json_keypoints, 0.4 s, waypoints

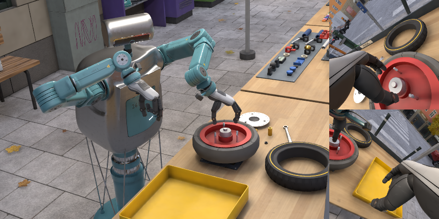R 448 -263 273, -1 0 -100, 100 0 -1, 32, tips 16 15 125, 15 79 126, 6 44 74. L 592 6 167, 0 0 -100, -75 -66 0, 66, tips 15 -6 125, 21 -87 125, 4 -87 126. Base. Camera 1461 -1358 1020, -59 68 -44, 78 62 -8
{"right": {"points": [448.6, -263.5, 392.8, 422.0, -263.1, 273.0, 473.9, -263.2, 272.7], "thumb": [15.8, 14.6, 124.6], "index": [15.1, 79.4, 125.7], "middle": [6.1, 43.7, 74.0]}, "left": {"points": [592.1, 5.6, 287.1, 559.5, -22.7, 167.2, 624.0, 34.2, 167.1], "thumb": [14.8, -6.0, 124.5], "index": [21.3, -86.9, 125.4], "middle": [3.8, -87.0, 125.5]}, "base": [0.0, 0.0, 0.000]}

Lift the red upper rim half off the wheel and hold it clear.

{"right": {"points": [448.5, -263.5, 393.0, 421.8, -263.0, 273.1, 474.0, -263.1, 272.9], "thumb": [16.0, 14.7, 124.6], "index": [15.2, 79.3, 125.8], "middle": [6.1, 43.2, 74.2]}, "left": {"points": [592.0, 5.8, 217.7, 559.5, -22.5, 97.7, 624.0, 34.2, 97.6], "thumb": [14.9, -6.7, 124.5], "index": [21.3, -87.1, 125.4], "middle": [3.8, -87.2, 125.6]}, "base": [0.1, -0.1, 0.000]}
